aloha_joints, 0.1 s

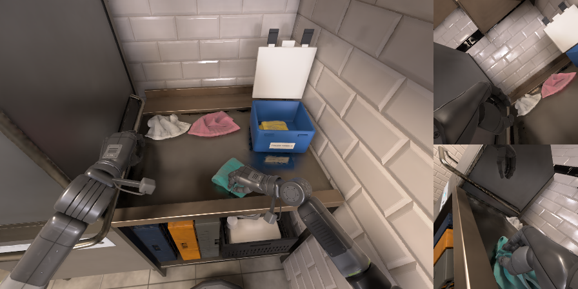R joints 2 27 -18 110 61 -45 -37, 421 -100 892, 30 36 -89, 56 68 46, 3, tips 15 36 124, 21 55 127, 2 54 126, -12 46 121, -27 49 109. L joints 13 34 -24 137 -3 -66 40, 462 178 1072, 62 -5 -79, -78 7 -62, 18, tips 15 -30 124, 21 -63 125, 4 -64 125, -12 -64 122, -28 -66 109. Torso joints 382. Base. Head -6 46. Camera 71 -8 1476, 69 -7 -72, -10 -100 0
[0.229, 0.601, -0.419, 2.383, -0.058, -1.159, 0.706, 0.19, 0.015, -0.030, 0.124, 0.021, -0.063, 0.125, 0.004, -0.064, 0.125, -0.012, -0.064, 0.122, -0.028, -0.066, 0.109, 0.042, 0.477, -0.311, 1.920, 1.061, -0.783, -0.638, 0.03, 0.015, 0.036, 0.124, 0.021, 0.055, 0.127, 0.002, 0.054, 0.126, -0.012, 0.046, 0.121, -0.027, 0.049, 0.109, 0.382, 0.000, 0.000, 0.000, -0.098, 0.798]

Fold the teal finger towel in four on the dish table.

[0.229, 0.601, -0.419, 2.382, -0.058, -1.158, 0.706, 0.19, 0.015, -0.030, 0.124, 0.021, -0.063, 0.125, 0.004, -0.063, 0.125, -0.013, -0.064, 0.122, -0.028, -0.066, 0.109, 0.038, 0.482, -0.309, 1.918, 1.069, -0.779, -0.644, 0.00, 0.020, 0.073, 0.105, 0.019, 0.029, 0.115, 0.005, 0.041, 0.119, -0.011, 0.043, 0.120, -0.027, 0.049, 0.109, 0.383, 0.000, 0.000, 0.000, -0.097, 0.799]
